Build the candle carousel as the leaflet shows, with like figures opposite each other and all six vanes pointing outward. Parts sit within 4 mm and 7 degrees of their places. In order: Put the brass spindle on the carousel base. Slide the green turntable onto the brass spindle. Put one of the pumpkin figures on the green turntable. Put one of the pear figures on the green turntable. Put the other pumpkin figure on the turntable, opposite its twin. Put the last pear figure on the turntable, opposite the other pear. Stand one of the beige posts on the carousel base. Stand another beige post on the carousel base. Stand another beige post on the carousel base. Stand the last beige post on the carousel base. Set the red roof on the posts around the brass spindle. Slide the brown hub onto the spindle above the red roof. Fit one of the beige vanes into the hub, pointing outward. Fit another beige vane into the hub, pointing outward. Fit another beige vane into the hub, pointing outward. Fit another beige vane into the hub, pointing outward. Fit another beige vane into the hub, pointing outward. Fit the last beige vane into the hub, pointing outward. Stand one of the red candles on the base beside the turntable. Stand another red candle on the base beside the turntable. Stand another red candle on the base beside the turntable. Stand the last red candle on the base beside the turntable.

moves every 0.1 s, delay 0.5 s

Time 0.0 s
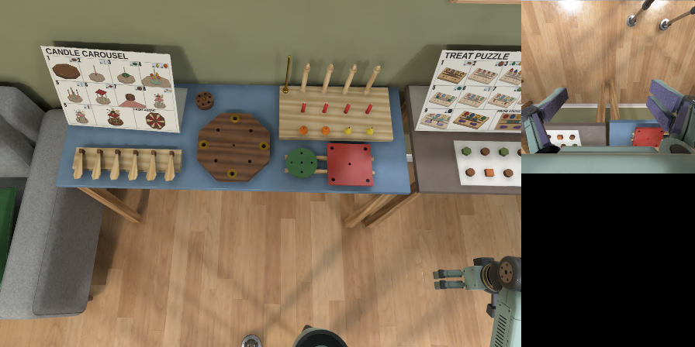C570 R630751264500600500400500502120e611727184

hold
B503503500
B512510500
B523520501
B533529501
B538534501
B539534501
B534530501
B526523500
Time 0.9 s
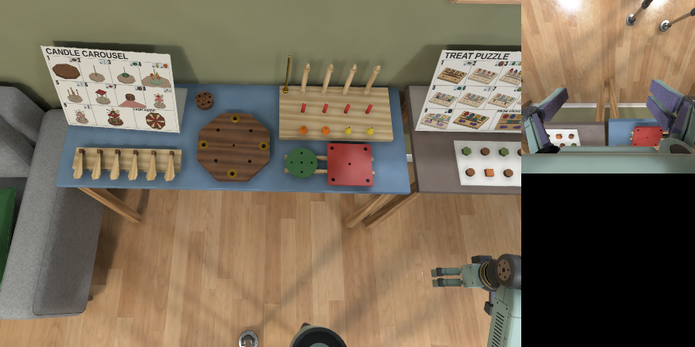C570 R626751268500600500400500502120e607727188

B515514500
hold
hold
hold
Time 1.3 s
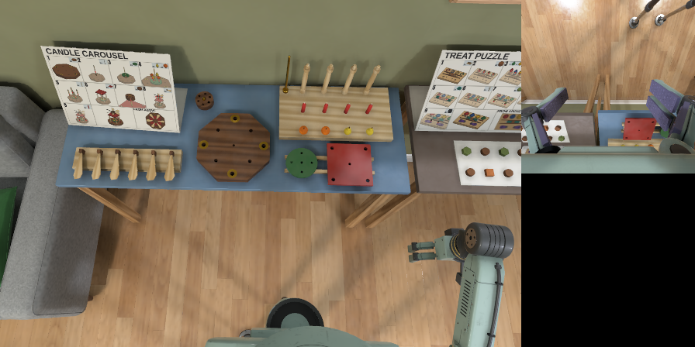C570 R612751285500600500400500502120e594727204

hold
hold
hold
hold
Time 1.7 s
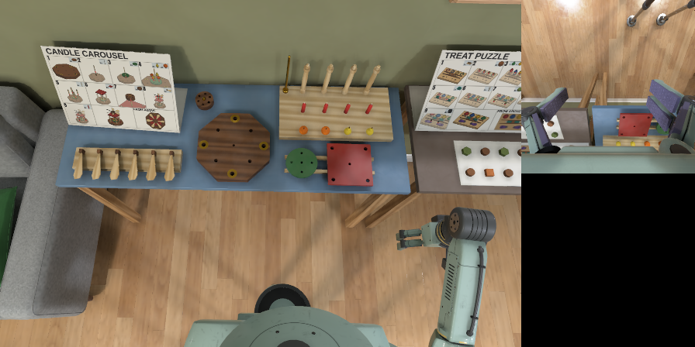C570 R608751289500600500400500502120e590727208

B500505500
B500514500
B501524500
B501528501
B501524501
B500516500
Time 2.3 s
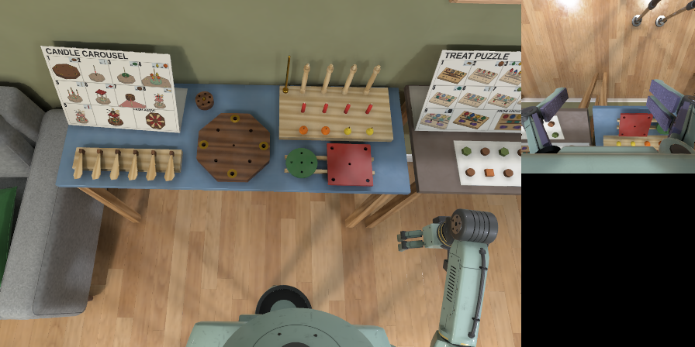C570 R609751289500600500400500502120e590727208

hold
hold
hold
hold
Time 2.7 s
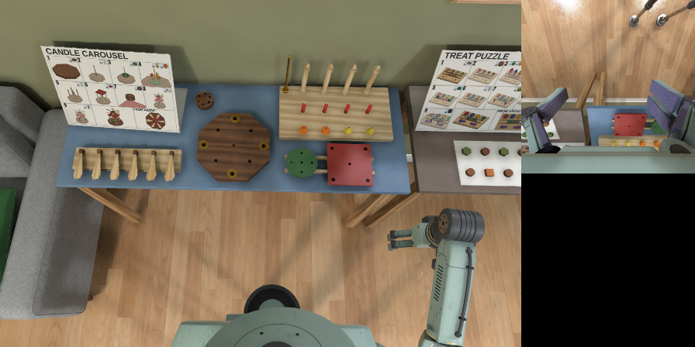C570 R599751289500600500400500502120e580727209

hold
hold
hold
B500495500
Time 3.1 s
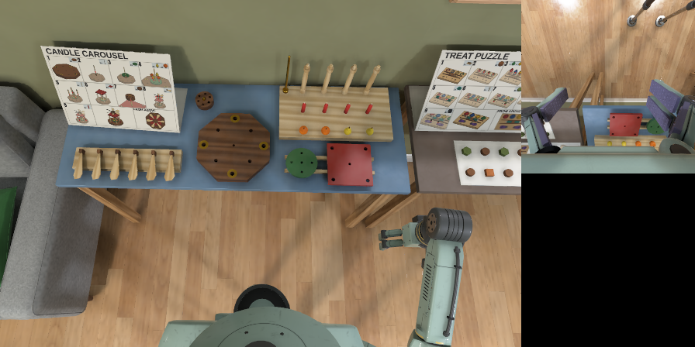C570 R596751289500600500400500502120e578727208

B500487500
B500478500
B500473500
B500475500
B500482500
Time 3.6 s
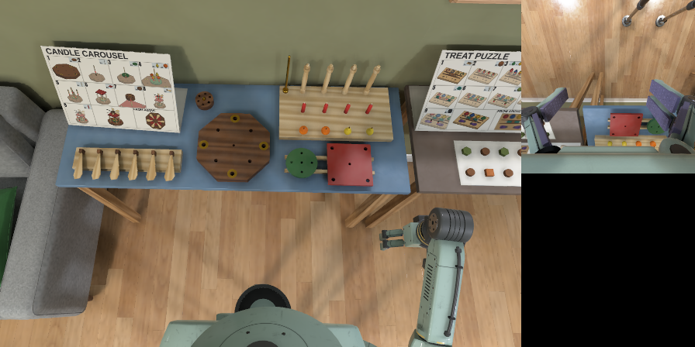C570 R597751289500600500400500502120e579727209

hold
hold
hold
hold
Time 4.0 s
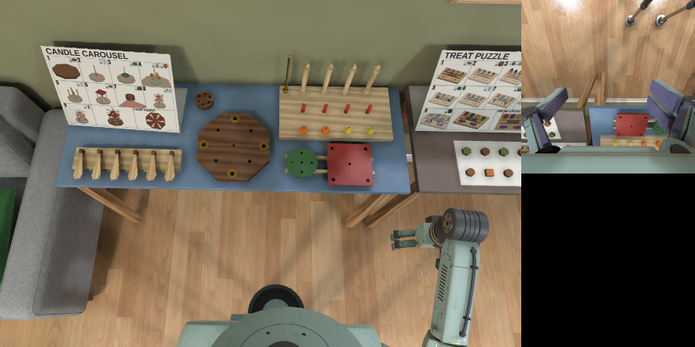C570 R607751289500600500400500502120e589727208

hold
hold
hold
B500504500
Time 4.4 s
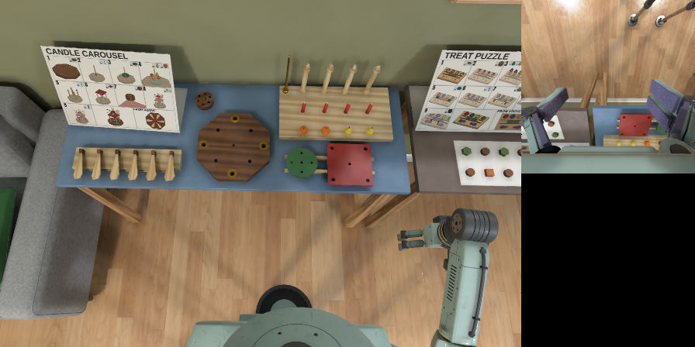C570 R608751289500600500400500502120e591727208

B500512500
B500522500
B500527500
B500526500
B500519500
hold
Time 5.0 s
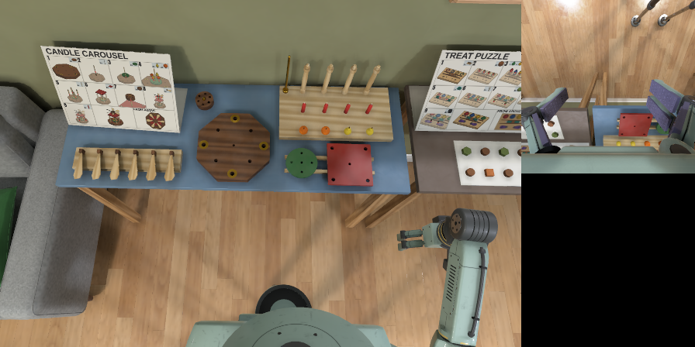C570 R608751289500600500400500502120e589727208

hold
hold
hold
hold
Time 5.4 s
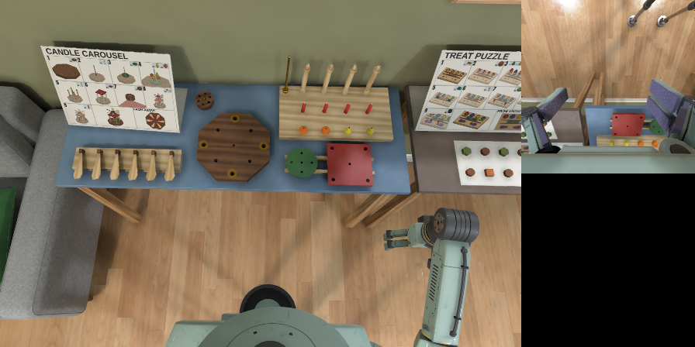C570 R597751289500600500400500502120e578727209

hold
hold
B500497500
B500490500
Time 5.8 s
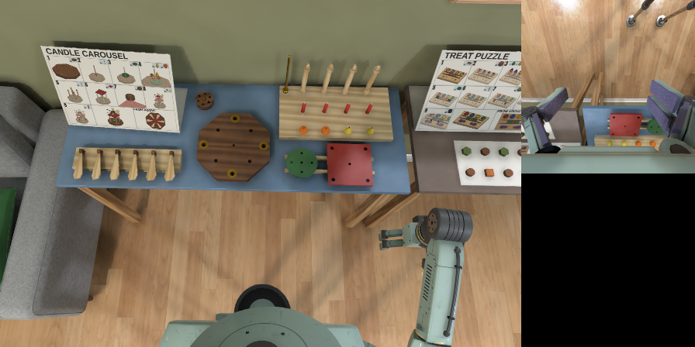C570 R596751289500600500400500502120e578727208

B500481500
B500474500
B500473500
B500478500
B500490500
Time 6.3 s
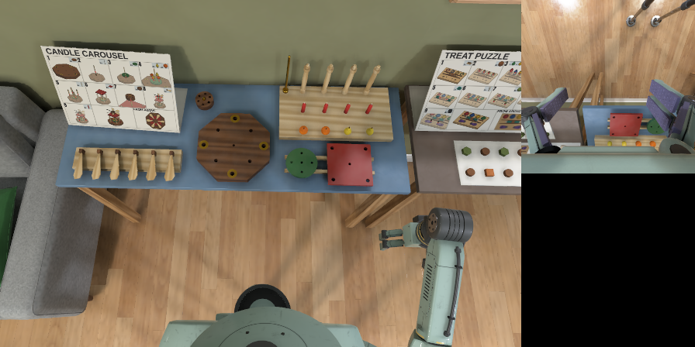C570 R597751289500600500400500502120e580727208

hold
hold
R495501507e498491502 B500499500
R491503516500499500500e495480504
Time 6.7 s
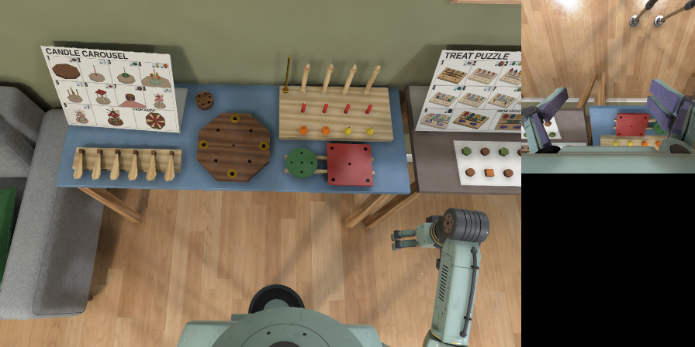C570 R607751289500600500400500502120e590727208

R481505531501495500500e495471512
R472507544503490499500e501479522
R465508554506482497500e510496530
R463510559509474496460e515509534
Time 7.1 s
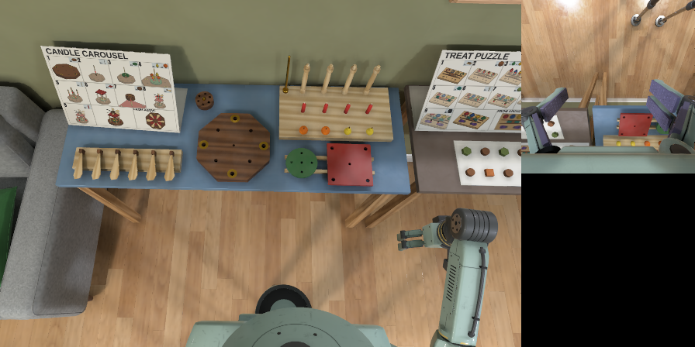C570 R608751289500600500400500502120e590726209

R463510560511466494460e515513535
R464509557511462491460e513514535
R464509557511460489460e512514536
R465508556511461488460e509512538
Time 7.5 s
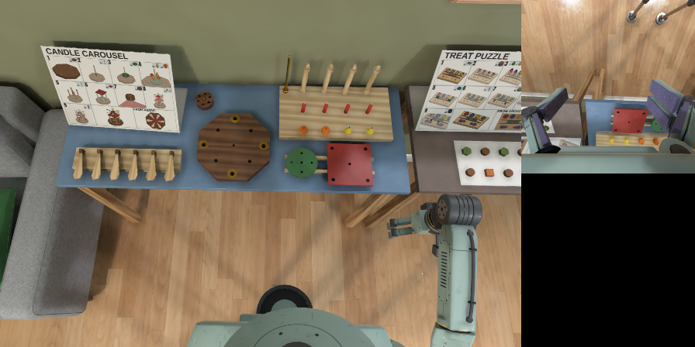C570 R600754303501600502400501492120e591718217

R465508557511460485460e507511539
R465509556510460483460e504510541
R466508555509462482460e501506541
R465508556509462480461e498504544
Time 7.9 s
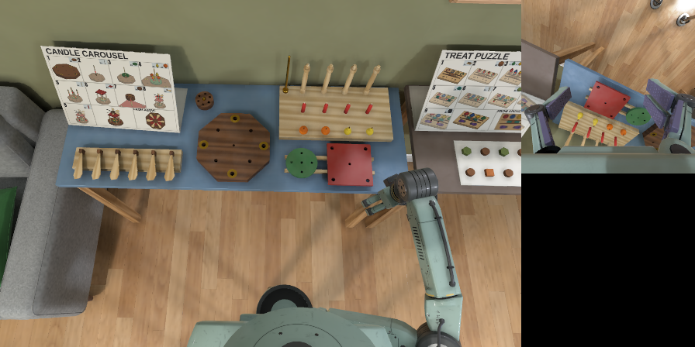C570 R584758327506598518417515447105e596722233

R465508556508464478500e495501544
R465508555508465477500e492499543
R466508555507466475500e488496544
R465508556507466472500
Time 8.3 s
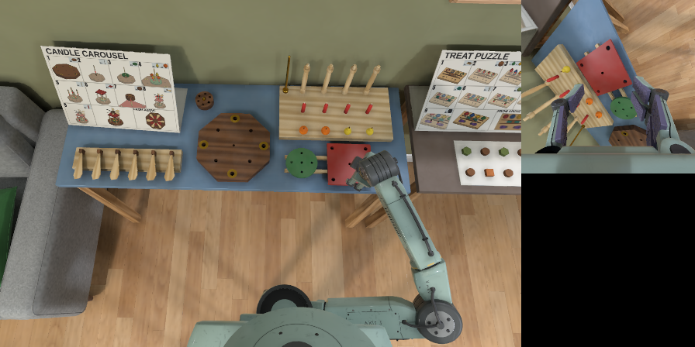C570 R569761350511593536463538415069e598726250

R465508556506467471500
R466507555505469471500
R466507556505471470500e473493546
R464508556505474470500e469493546
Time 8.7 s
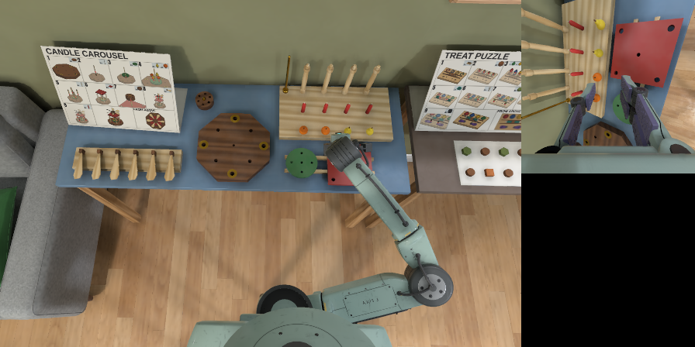C570 R554765373516583553523549416034e594725269

R464508557504478473500e465499548
R464508557504483477500e462503547
R468507551503489484500
R472506543502493491500
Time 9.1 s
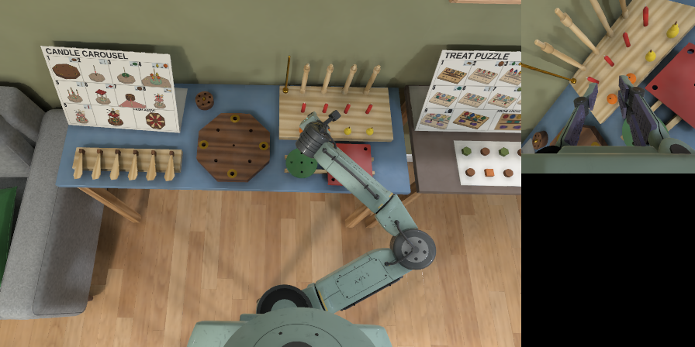C570 R539768396520571567574534442034e584722289

R482504529501497496500
R490503517501499498500
R496501508
R499500504
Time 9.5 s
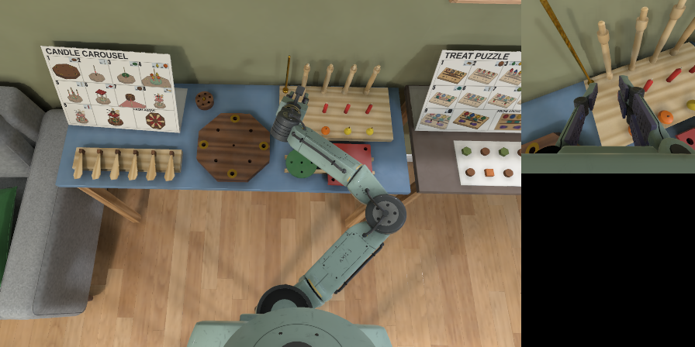C570 R524772420523560577595505468034e568723308

hold
hold
R500500500
hold
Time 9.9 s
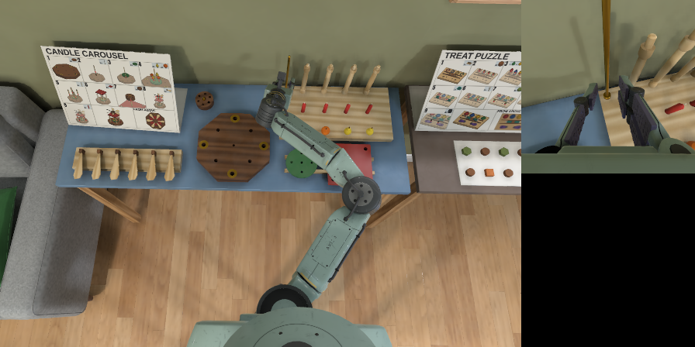C570 R516774431523558578596499472034e561726315

hold
R502504505
R504508510
R506511515
R506512516
R505511514
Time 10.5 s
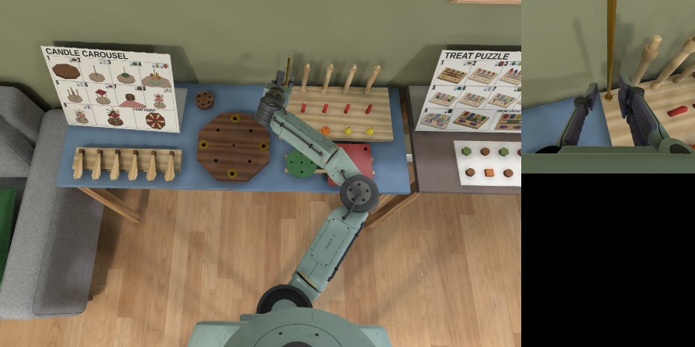C570 R516774431523557579596500472034e561726315

R504510512500500500466
R502506508
R501502504
hold
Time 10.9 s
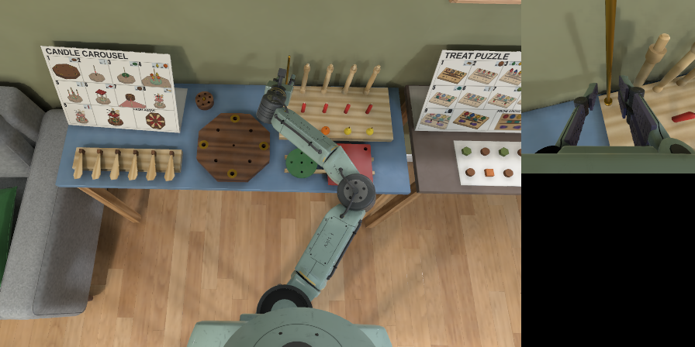C570 R518778437523557579596500472034e559730318

hold
hold
hold
hold
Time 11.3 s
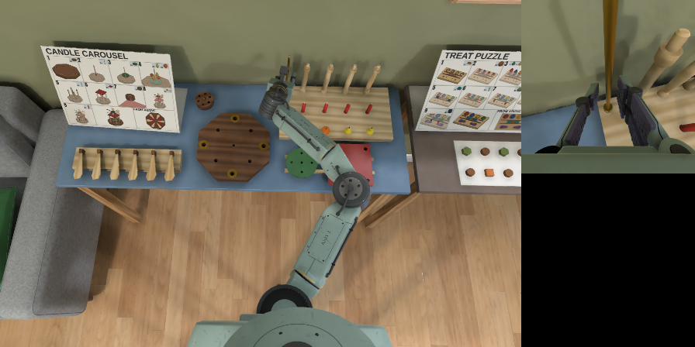C570 R519780440523557578596500472023e557733319

R500496500
R500492500
R499486500e498489498
R498482499e499489497
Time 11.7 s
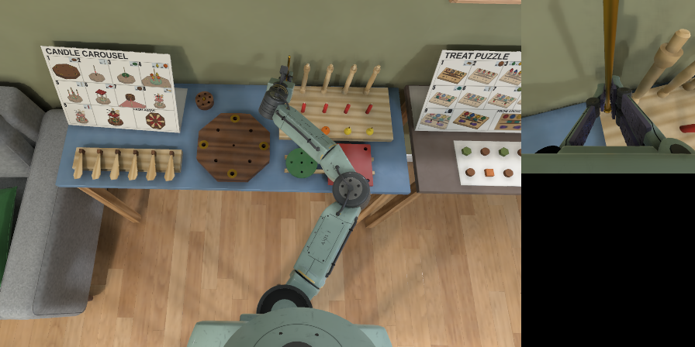C570 R519780440523557579596500472007e557733319

R493482492e501489496
R486486484e502488495
R474489471e503485493
R464492460500500500500e502484493
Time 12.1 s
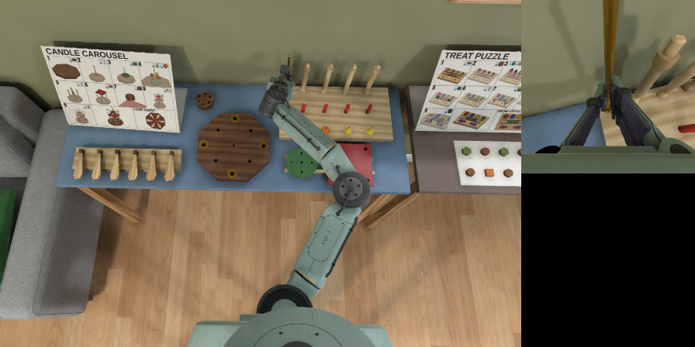C570 R519778440523557578596500472007e557731319

R458494453e503496496
R456496449e500501500
R453497448
R453497448
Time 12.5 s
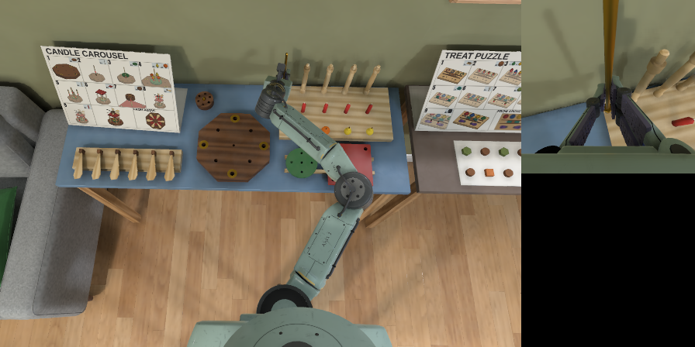C570 R513772433523557579596500472007e558725317

R453499447e487507511
R457501449
R461505454
R468506461
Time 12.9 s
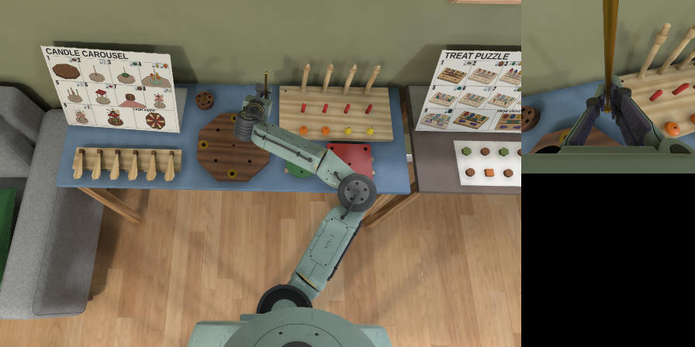C570 R496769413523557579596500472007e558723316

R480505474
R489504485
R494502493
R497501497
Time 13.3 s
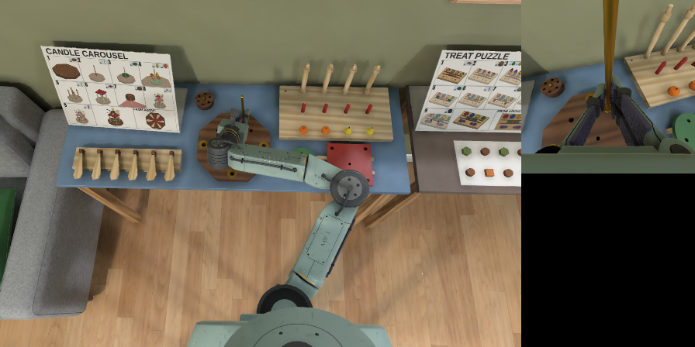C570 R478770391523557579596500472007e551725320

hold
hold
hold
hold
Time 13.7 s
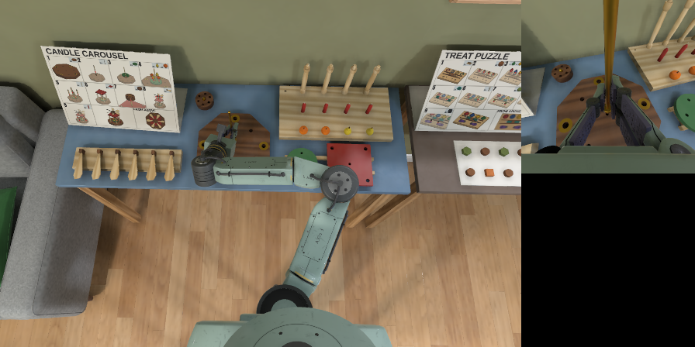C570 R472771383523557579596500472007e547725323

hold
R500505500
R499510500499500499500
R499510500
R500507500
R501506500
R500506499
hold
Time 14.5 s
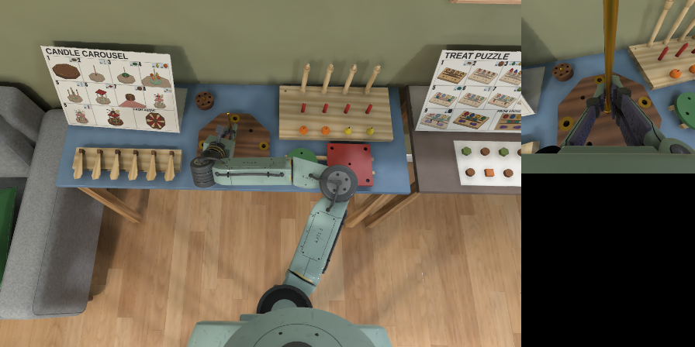C570 R472773383523557579596500472007e546726323

R500501500
R500499500
hold
hold
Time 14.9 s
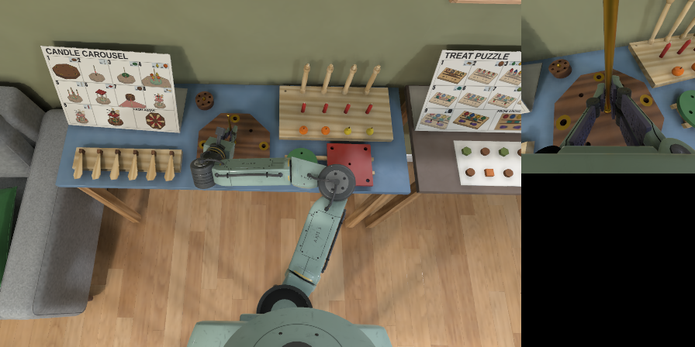C570 R472776383524558578596499472007e546727324

hold
R500503500
R500507500
R500507500
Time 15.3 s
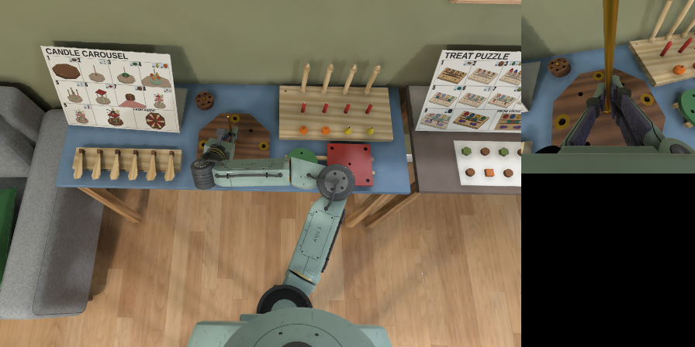C570 R472777383524558578596499472007e546728324

R500505500500499500519
hold
R500502500500500500500
hold
hold
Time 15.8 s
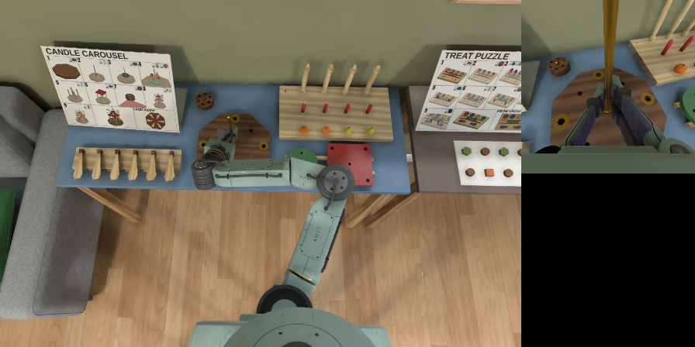C570 R472779383524558578596499472007e546729324

hold
hold
hold
R499497496
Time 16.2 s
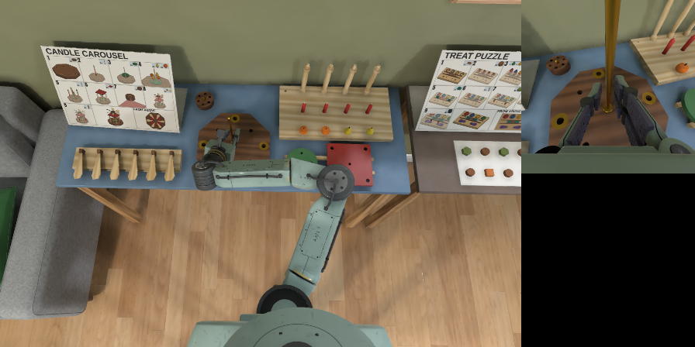C570 R472779383523558578596499473026e546729324

R497493491
R496489486
R496488484
R498490484
R503493484500501500500e503491496
R515499485500503500500
R527506486500507500540
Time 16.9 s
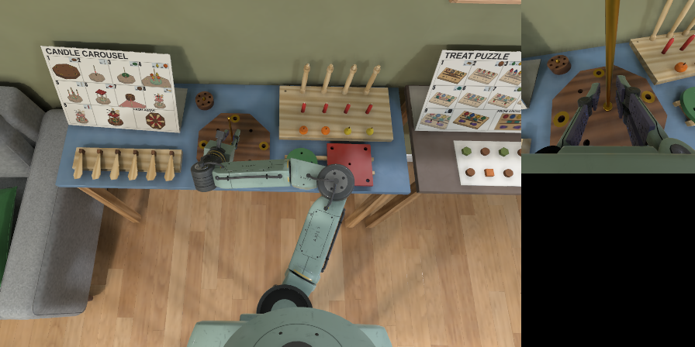C570 R471778380523558578596499473026e546728324

R539513486500516500540e513502495
R549518484500524500540e506494495
R552519484500529500540e500485495
R553520485500531500540e500488496
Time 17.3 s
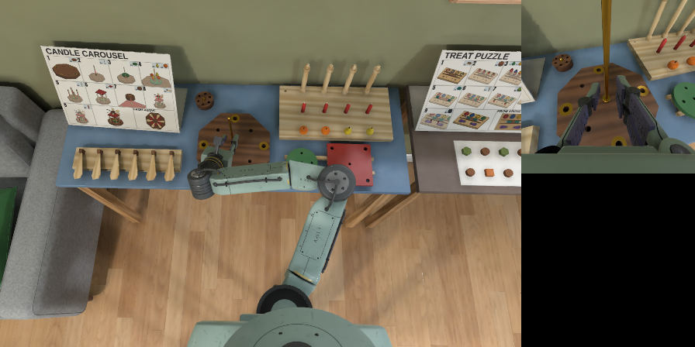C570 R471774373523558578596499472026e547725322

R553522487500531500540e501492496
R552522489500529500540e503496496
R547518492500523499540e509501495
R540515494500517500540e514505494
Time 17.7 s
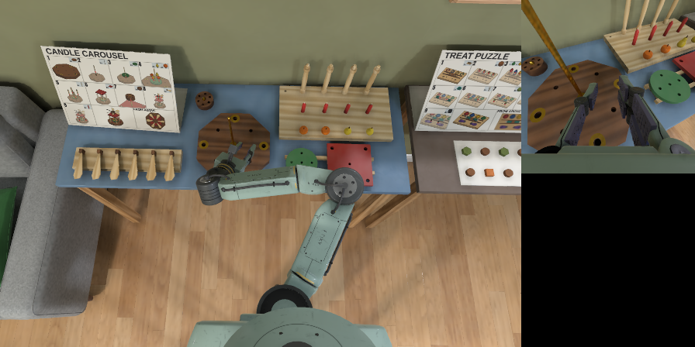C570 R489780367542558570586500449042e551723320

R526511496500509500538
R516506498
R507503499
R503501500
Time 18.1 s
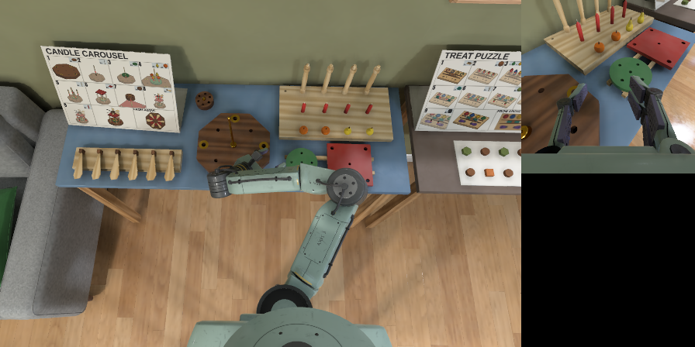C570 R511788363567557547557500418077e554721318

hold
hold
R500500500
hold
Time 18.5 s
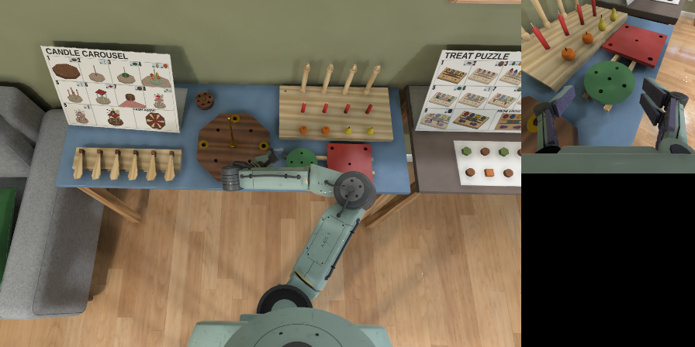C570 R521792361572557539548500412112e558722316

hold
R505504502
R510508505
R514511507
R515512508
R516512509
R516512508
